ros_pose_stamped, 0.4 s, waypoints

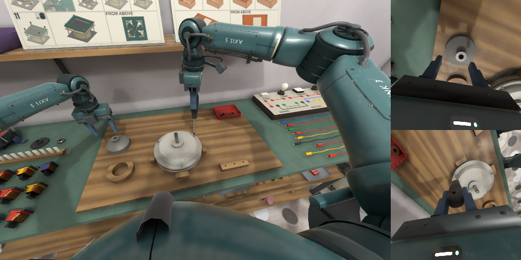R 514 -104 252, -1 0 -100, -95 32 1, 31. L 583 274 120, 1 0 -100, 9 -100 0, 64. Base. Camera 109 -18 517, 70 -16 -70, -22 -98 0
right_pose: {position: {x: 0.5143, y: -0.1036, z: 0.2522}, orientation: {x: 0.584, y: -0.812, z: -0.001, w: 0.003}}
right_gripper: {position: 0.0312}
left_pose: {position: {x: 0.5829, y: 0.2737, z: 0.1202}, orientation: {x: -0.999, y: -0.044, z: -0.004, w: 0.000}}
left_gripper: {position: 0.0637}
base: {forward: 0.0000, left: 0.0000, turn_left: 0.000}

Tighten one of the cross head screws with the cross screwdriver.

right_pose: {position: {x: 0.5156, y: -0.1032, z: 0.2521}, orientation: {x: 0.885, y: -0.466, z: -0.002, w: 0.000}}
right_gripper: {position: 0.0216}
left_pose: {position: {x: 0.5828, y: 0.2737, z: 0.1200}, orientation: {x: -0.999, y: -0.043, z: -0.004, w: -0.001}}
base: {forward: -0.0001, left: -0.0002, turn_left: 0.000}
